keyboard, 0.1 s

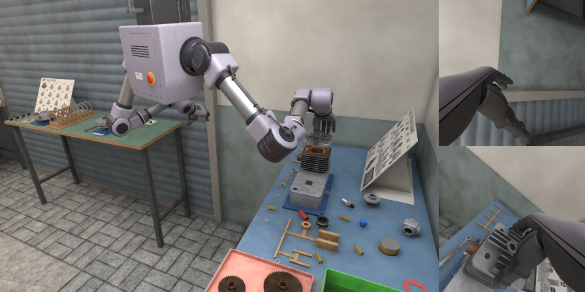R 389 485 1099, 1 100 1, 45 -1 89, 96, tips 16 -10 123, 26 105 124, 5 102 126, -15 96 122, -38 96 106. L -151 538 1522, -25 74 63, -89 8 -45, 96, tips 15 12 123, 26 -105 124, 5 -106 125, -16 -106 122, -40 -102 103. Base. Camera 707, -2 42 91, 100 6 0

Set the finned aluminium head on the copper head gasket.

R> f2 x12 thumb -1 1 -1 ring 0 -1 1
